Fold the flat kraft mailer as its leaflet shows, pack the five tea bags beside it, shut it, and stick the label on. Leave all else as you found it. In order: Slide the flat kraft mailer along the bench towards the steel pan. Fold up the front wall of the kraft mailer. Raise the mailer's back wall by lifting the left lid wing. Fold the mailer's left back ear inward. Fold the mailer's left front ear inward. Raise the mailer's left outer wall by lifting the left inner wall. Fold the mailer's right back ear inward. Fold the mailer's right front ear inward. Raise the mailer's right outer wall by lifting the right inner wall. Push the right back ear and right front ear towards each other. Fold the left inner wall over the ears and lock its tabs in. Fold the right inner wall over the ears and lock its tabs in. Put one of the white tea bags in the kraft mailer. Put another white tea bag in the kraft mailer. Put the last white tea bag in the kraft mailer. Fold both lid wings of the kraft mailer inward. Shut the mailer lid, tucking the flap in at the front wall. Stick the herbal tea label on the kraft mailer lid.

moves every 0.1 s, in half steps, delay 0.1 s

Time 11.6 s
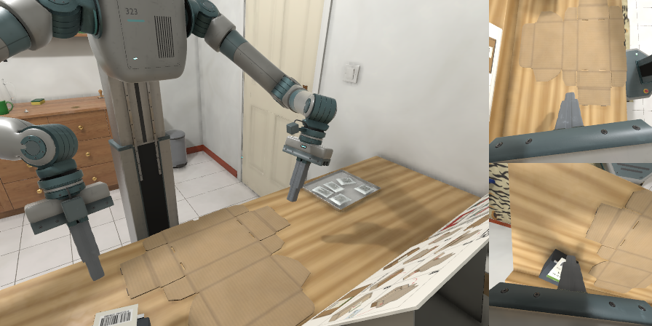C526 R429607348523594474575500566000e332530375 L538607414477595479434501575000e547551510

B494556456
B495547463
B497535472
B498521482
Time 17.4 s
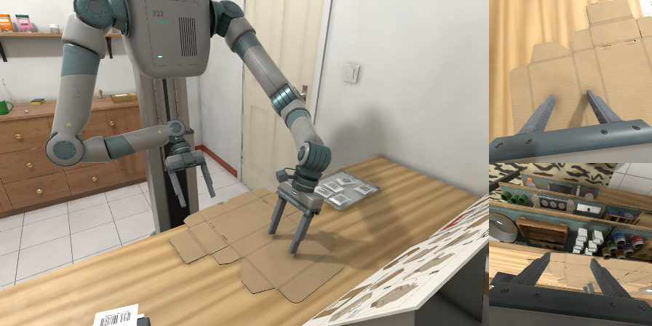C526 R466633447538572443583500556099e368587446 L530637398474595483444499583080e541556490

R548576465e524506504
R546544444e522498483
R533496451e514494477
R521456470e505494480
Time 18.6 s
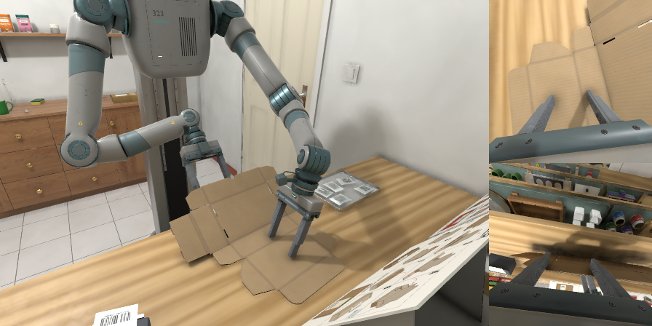C526 R483613430540571442582500557099e384582431 L530637398474595483444499583080e540556489

R573438393e554464444
R571448396e550464448
R553466423
R528484460
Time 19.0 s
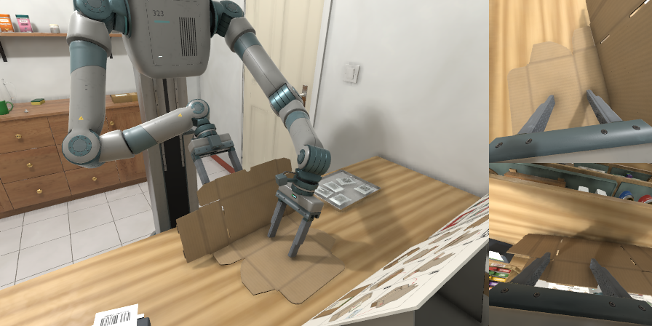C526 R494603414539571442583501556099e393576422 L530637398474595483444499583080e540556489

R494506509
R467524549499500499500
R449538573e455532543
R443548581e450534549 L499510501499500499472
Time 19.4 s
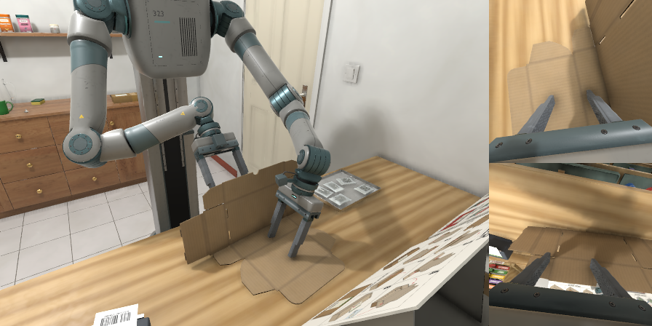C526 R493603416540571442583500556099e390578425 L530637398474595483444499583080e540556489

R443554581e450534552 L493474516
R446564579e447534554 L485436533
R449572576e446532556 L471418558
R453578571e446528556 L457428584
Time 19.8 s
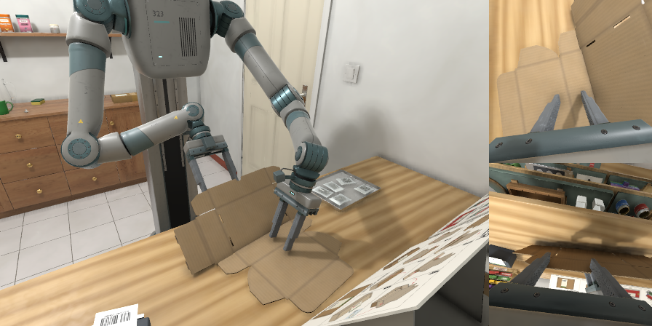C526 R484611429540571441583500556099e383583432 L528631400475595482444500583052e546558496

R458578560e451522550 L443472604501500501500e548532614
R468574547 L439508608
R476574533 L447536588
R482576524 L463546559
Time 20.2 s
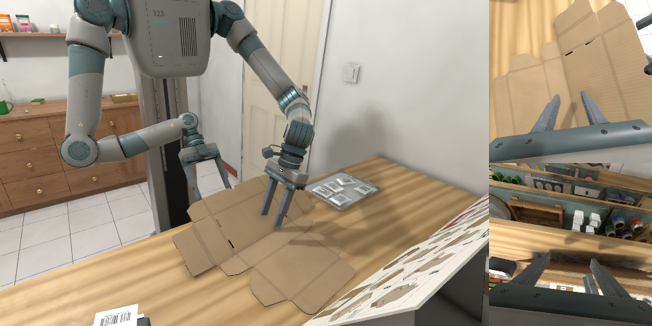C526 R478623438540570441583500556099e376586439 L520626416475595482443501582052e551563511

R486578517 L479550533
R490578513e479508524 L486552517
R493580507e485508519 L492554511
R496576504e489506517 L494552506
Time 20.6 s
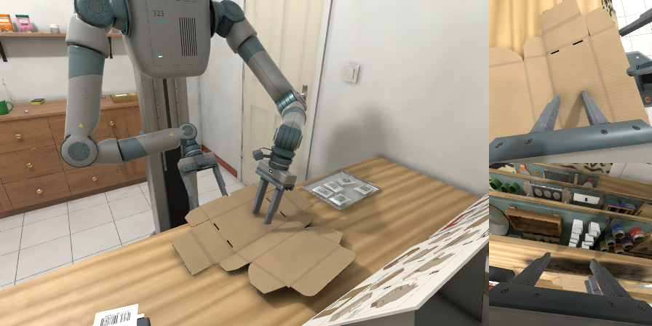C526 R475635441540570441583500556099e374587443 L516633422474595482443500582052e549566515

R499558501 L497540503
hold
R501494499 L500510497
hold
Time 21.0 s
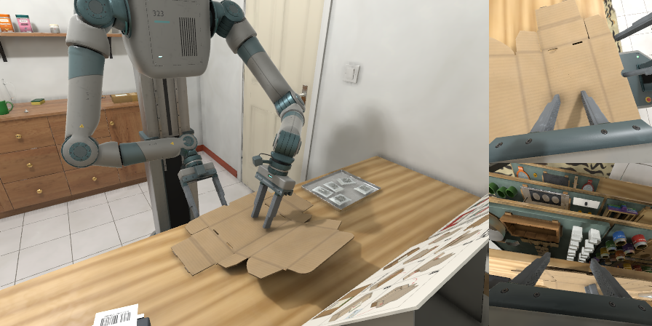C526 R475643442540570441583500556099e373587444 L516637423474595483444499583052e549567515

L500504500
hold
hold
R514518508506500494500 L523498505500488500500
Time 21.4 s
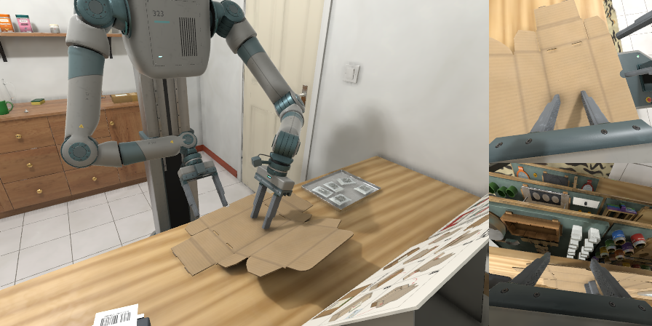C526 R475640442540571441583500556099e373587444 L515637423474595483444500583052e549567516

R524530518510500487500 L541496512500480500500
R528530514510500487500 L548500516500480500500
R525518502 L541508515
R521508490 L526516508
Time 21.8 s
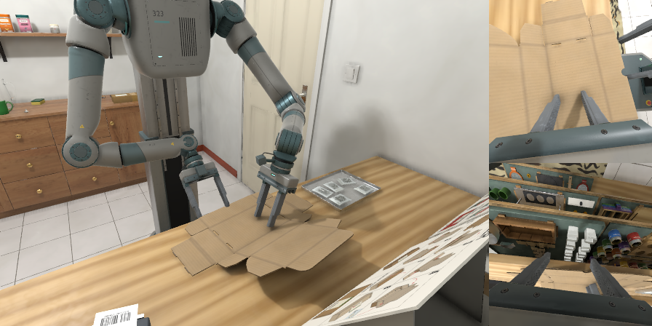C526 R478644444543571444583494556099e374588445 L521636425476595480437500577052e551567520

R517498486e508498494 L513518501
R510480487499502504500e514500497 L506516497
R506460491496504507500e517502497
R508446486497496506500
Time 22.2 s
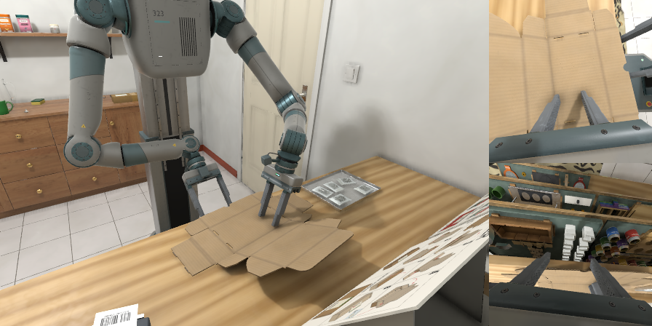C526 R480642443543571444583494556099e376588444 L523637426476595480436500577052e551567521

R518442476497486503500
R528440463496480501500
R535442456493482504500
R539450451e525480460
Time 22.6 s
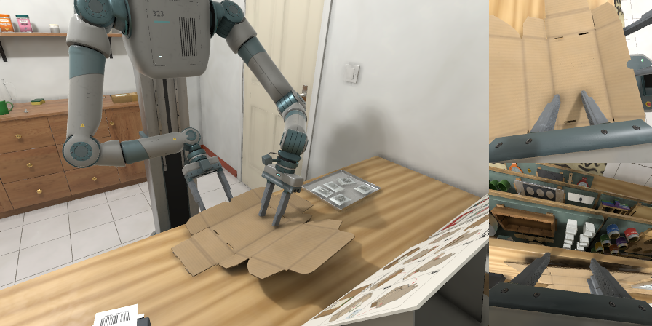C526 R482633439545571446579498561099e377585437 L523637426476595480436499576052e551567521

R542462451
R543476450
R543488450
R542500449
